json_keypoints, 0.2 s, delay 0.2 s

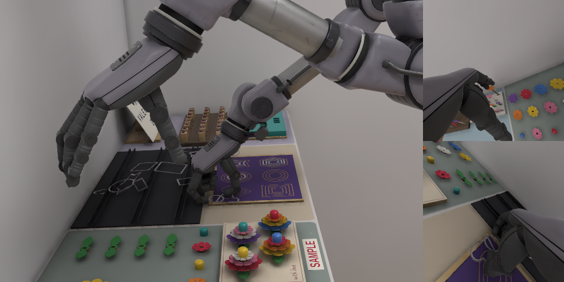R 189 -236 -3, -5 1 -100, 100 4 -4, 21, tips 15 22 108, 23 71 110, 5 44 74, -11 40 66, -27 38 59. L 394 281 283, 0 0 -100, -100 0 0, 96, tips 15 12 123, 26 -105 124, 5 -106 125, -16 -106 122, -40 -102 103. Base. Camera 429 930 500, -19 -94 -30, -97 22 -7
{"right": {"points": [194.7, -238.0, 117.0, 168.9, -237.1, -2.0, 209.6, -235.4, -3.8], "thumb": [15.3, 21.7, 107.9], "index": [23.1, 71.1, 109.6], "middle": [5.0, 43.7, 73.8], "ring": [-11.3, 39.9, 66.1], "little": [-27.1, 37.7, 59.4]}, "left": {"points": [393.7, 281.4, 402.7, 335.7, 281.2, 282.7, 451.7, 281.4, 282.7], "thumb": [15.0, 12.0, 123.1], "index": [25.9, -105.4, 124.4], "middle": [5.0, -106.2, 125.3], "ring": [-16.1, -106.4, 121.7], "little": [-39.7, -102.0, 103.2]}, "base": [0.0, 0.0, 0.000]}

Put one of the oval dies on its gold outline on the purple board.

{"right": {"points": [194.6, -238.0, 116.6, 171.8, -237.1, -2.5, 206.7, -235.5, -4.0], "thumb": [15.3, 26.7, 107.9], "index": [23.0, 69.9, 109.0], "middle": [5.0, 43.9, 73.2], "ring": [-11.3, 39.9, 66.2], "little": [-27.3, 37.5, 58.7]}, "left": {"points": [393.8, 281.4, 402.8, 335.7, 281.3, 282.8, 451.7, 281.5, 282.8]}}
